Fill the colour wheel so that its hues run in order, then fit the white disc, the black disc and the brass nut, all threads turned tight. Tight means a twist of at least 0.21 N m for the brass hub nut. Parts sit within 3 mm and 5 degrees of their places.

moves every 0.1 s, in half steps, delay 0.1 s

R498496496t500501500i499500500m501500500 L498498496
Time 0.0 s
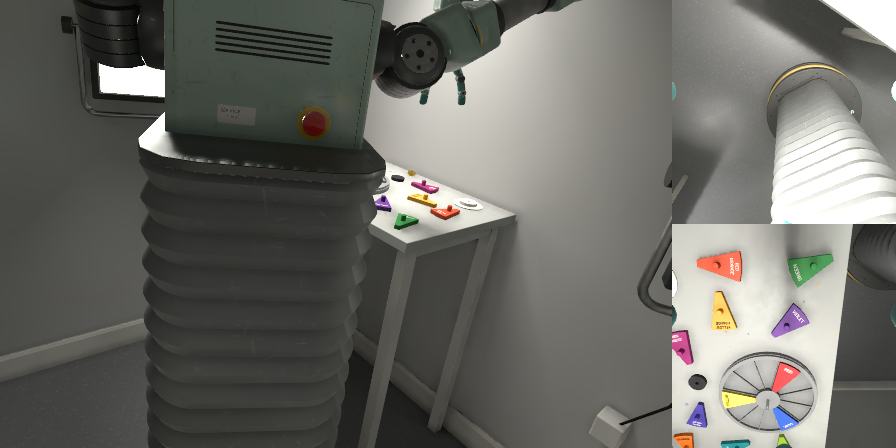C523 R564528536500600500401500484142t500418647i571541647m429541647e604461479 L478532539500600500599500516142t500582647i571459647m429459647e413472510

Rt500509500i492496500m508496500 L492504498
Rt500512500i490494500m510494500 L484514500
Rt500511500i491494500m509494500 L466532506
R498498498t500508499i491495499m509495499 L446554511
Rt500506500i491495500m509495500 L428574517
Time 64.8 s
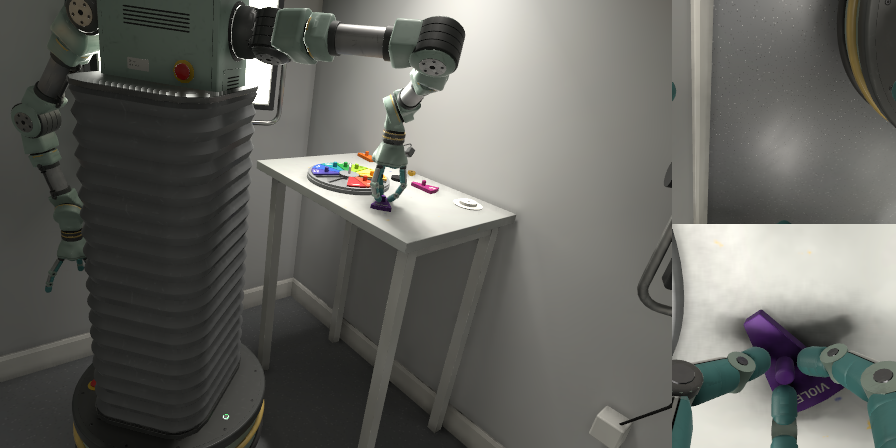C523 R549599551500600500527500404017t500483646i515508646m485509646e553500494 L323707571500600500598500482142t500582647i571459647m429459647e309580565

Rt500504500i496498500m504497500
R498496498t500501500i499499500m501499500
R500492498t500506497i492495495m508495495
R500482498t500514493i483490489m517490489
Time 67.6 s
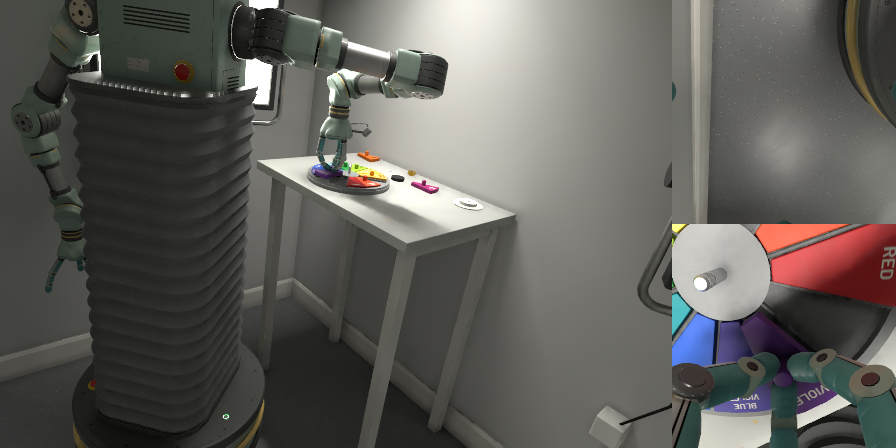C523 R512595587500600500459500409007t500488645i510506645m491505645e559518538 L323707571500600500598500482142t500582647i571459647m429459647e309580565

hold
hold
hold
Rt500512493i485491491m514491491
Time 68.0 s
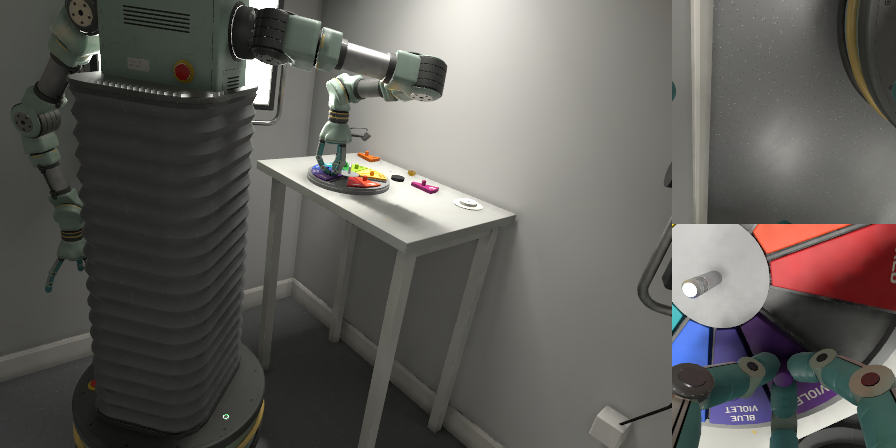C523 R512597587500600500459500409007t500488645i510506645m491505645e559519538 L323707571500600500598500482142t500582647i571459647m429459647e309580565

R500496498t500504498i495497497m505497497
R500494498t500499500i501500500m499500500
R498490498t500498500i502501500m498501500
R498480498t500497500i503501500m498502500
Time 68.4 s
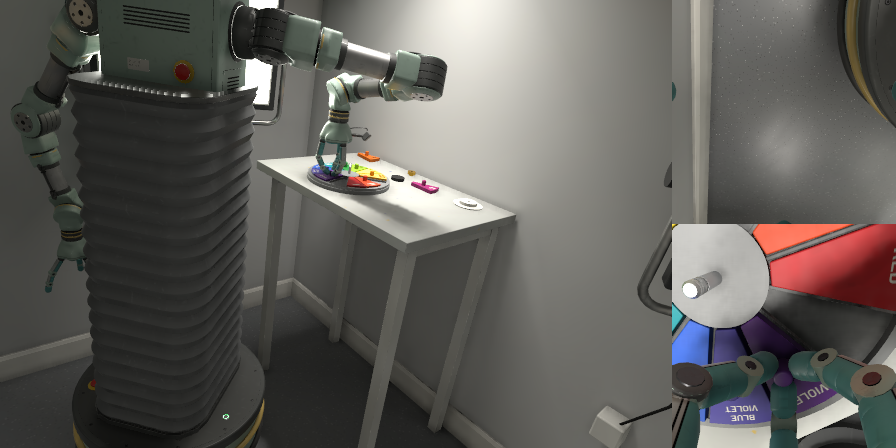C523 R512596587500600500459500409011t500486646i511507646m489506646e559519538 L323707571500600500598500482142t500582647i571459647m429459647e309580565

R502466500i502501500m498501500
R522446504
R548432509t500498500i502501500m498501500
R582444515i502502501m497502501
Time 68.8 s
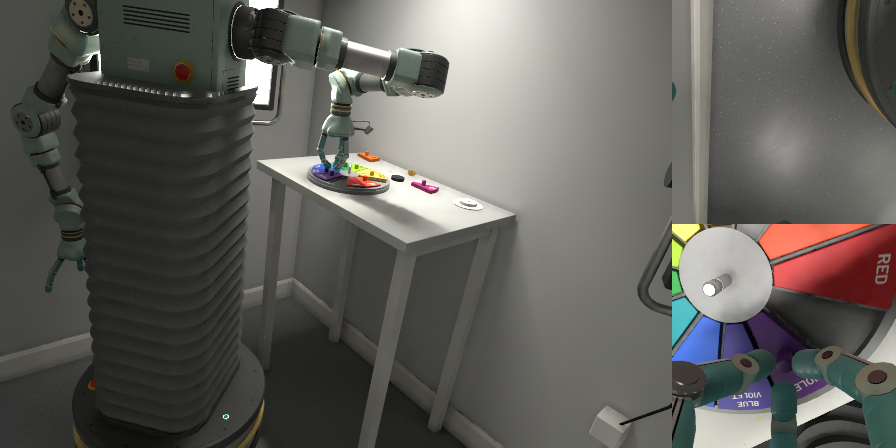C523 R515589587500600500459500409015t500484646i513507646m487507645e560515535 L323707571500600500598500482142t500582647i571459647m429459647e309580565

R610466520t500498501i503502501
R626488524t500498501
R632494528
R632496528m499501500
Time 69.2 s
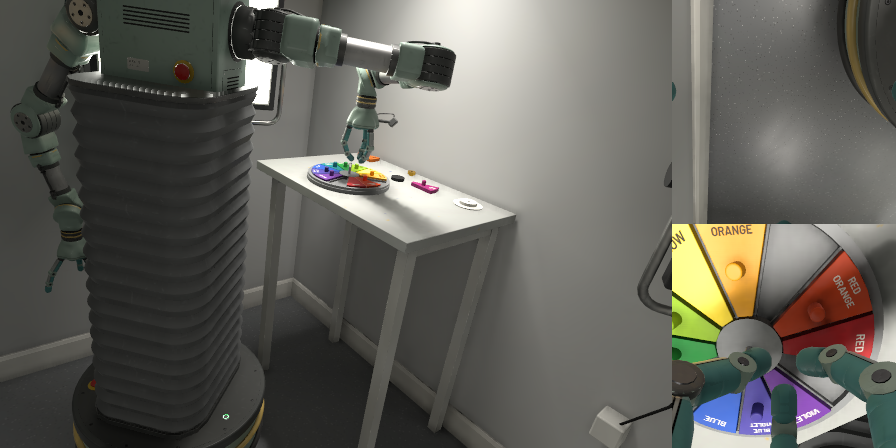C523 R536585592500600500459500409020t500481646i516509646m485509646e560512527 L323707571500600500598500482142t500582647i571459647m429459647e309580565

R632496526
R630496526
R630496526
R630498526
